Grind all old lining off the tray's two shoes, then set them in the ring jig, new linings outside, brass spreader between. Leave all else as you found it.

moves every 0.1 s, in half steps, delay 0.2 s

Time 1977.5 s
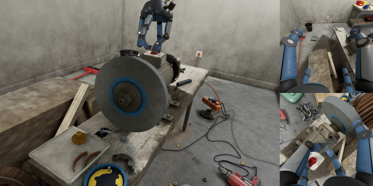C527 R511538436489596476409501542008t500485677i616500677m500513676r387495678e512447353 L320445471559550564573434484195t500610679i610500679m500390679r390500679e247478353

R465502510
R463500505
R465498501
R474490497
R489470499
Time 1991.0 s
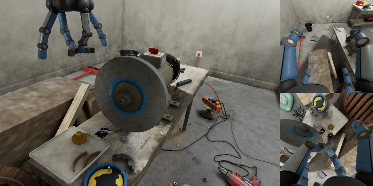C527 R448533392506600502412505547008t500485677i616500677m502513677r384500677e509454314 L320445471559550564573434484195t500610679i610500679m500390679r390500679e247478353

Re499490461
R498502504
hold
hold
R497500501500500500500
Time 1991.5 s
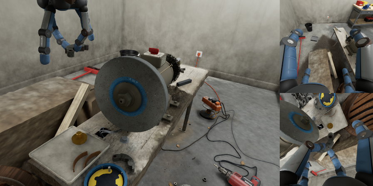C527 R447531389504600508404502529008t500485677i616500677m502513677r384500677e508454304 L320445471559550564573434484195t500610679i610500679m500390679r390500679e247478353

hold
hold
Rm497478486
hold
hold
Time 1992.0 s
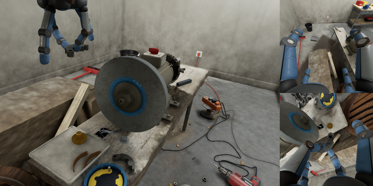C527 R447531389504600509404501529008t500485677i616500677m502513677r384500677e508454304 L320445471559550564573434484195t500610679i610500679m500390679r390500679e247478353

hold
hold
hold
hold
hold
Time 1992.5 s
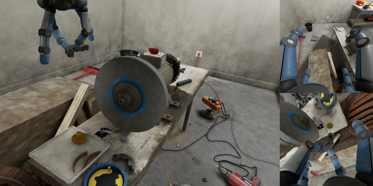C527 R447531389504600509404501529008t500485677i616500677m501513677r384500677e508454304 L320445471559550564573434484195t500610679i610500679m500390679r390500679e247478353

hold
hold
hold
hold
hold
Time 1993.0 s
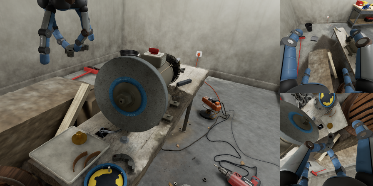C527 R447531389504600509404501529008t500485677i616500677m501513677r384500677e508454304 L320445471559550564573434484195t500610679i610500679m500390679r390500679e247478353

Rm496478485
hold
hold
hold
hold
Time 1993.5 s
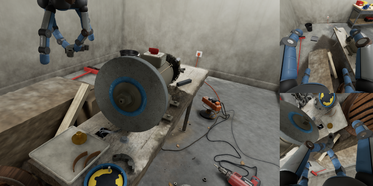C527 R447531389504600509404501529008t500485677i616500677m501513677r384500677e508454304 L320445471559550564573434484195t500610679i610500679m500390679r390500679e247478353

hold
hold
hold
hold
hold
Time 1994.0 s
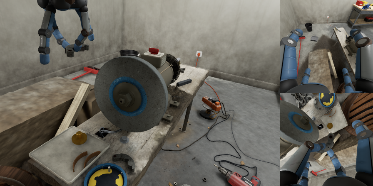C527 R447531389504600509404501529008t500485677i616500677m501513677r384500677e508454304 L320445471559550564573434484195t500610679i610500679m500390679r390500679e247478353

hold
hold
hold
hold
hold
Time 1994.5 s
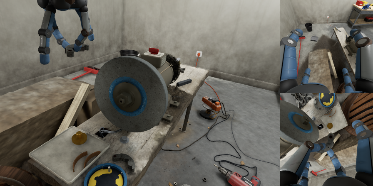C527 R447531389504600509404501529008t500485677i616500677m501513677r384500677e508454304 L320445471559550564573434484195t500610679i610500679m500390679r390500679e247478353

hold
hold
hold
hold
hold
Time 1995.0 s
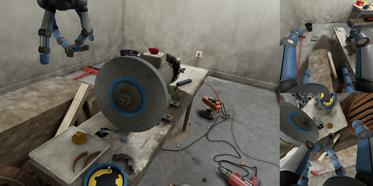C527 R447531389504600509404501529008t500485677i616500677m501513677r384500677e508454304 L320445471559550564573434484195t500610679i610500679m500390679r390500679e247478353

hold
hold
hold
hold
hold
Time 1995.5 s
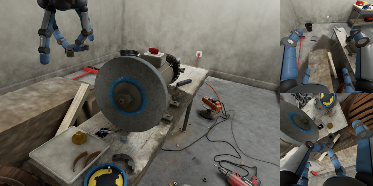C527 R447531389504600509404501529008t500485677i616500677m501513677r384500677e508454304 L320445471559550564573434484195t500610679i610500679m500390679r390500679e247478353

hold
hold
hold
hold
hold
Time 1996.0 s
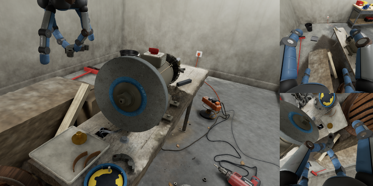C527 R447531389504600509404501529008t500485677i616500677m501513677r384500677e508454304 L320445471559550564573434484195t500610679i610500679m500390679r390500679e247478353

Rt501517489m496477485
hold
hold
hold
hold
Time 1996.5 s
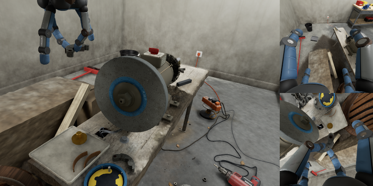C527 R447531389504600509404501529008t500485677i616500677m500513677r384500677e508454304 L320445471559550564573434484195t500610679i610500679m500390679r390500679e247478353

hold
Rt501517490
Rt501517490
Rt501517489
hold
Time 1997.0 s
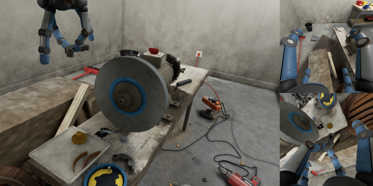C527 R447531389504600509404501529008t500485677i616500677m500513677r384500677e508454304 L320445471559550564573434484195t500610679i610500679m500390679r390500679e247478353

hold
hold
hold
hold
hold
